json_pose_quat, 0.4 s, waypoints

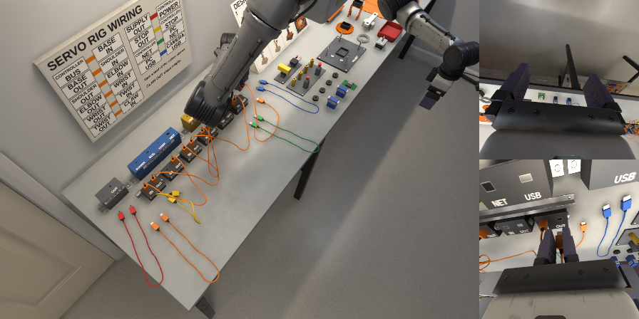R -195 -127 887, 11 -1 -99, -1 100 -1, 15. L 403 198 944, 0 0 -100, 0 -100 0, 94. Base. Camera 340 -798 1760, -32 40 -86, 79 62 0
{"right": {"position": [-0.195, -0.127, 0.887], "rotation": [0.057, -0.006, 0.998, -0.003], "gripper": 0.015}, "left": {"position": [0.403, 0.198, 0.944], "rotation": [0.000, 1.000, 0.000, 0.000], "gripper": 0.094}, "base": [0.000, 0.000, 0.000]}

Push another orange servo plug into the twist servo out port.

{"right": {"position": [-0.196, -0.127, 0.867], "rotation": [0.128, -0.004, 0.992, -0.001], "gripper": 0.000}}
